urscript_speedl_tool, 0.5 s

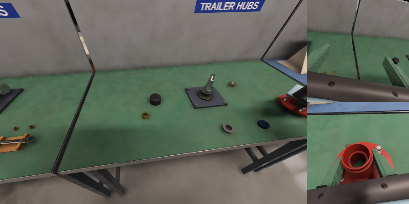R 684 371 387, 72 53 45, 52 1 -85, 58. L -441 39 132, 11 38 92, 99 -2 -11, 110. Base. Camera 429, 0 71 70, 100 0 0

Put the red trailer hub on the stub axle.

speedl(in_tool([0.014, 0.000, -0.009, 0.00, 0.01, 0.00]), a=5) # right
rq_move(144) # right
speedl(in_tool([0.000, 0.000, 0.000, 0.00, 0.00, 0.00]), a=5) # left
rq_move(0) # left
set_base([0.000, 0.000, 0.000])
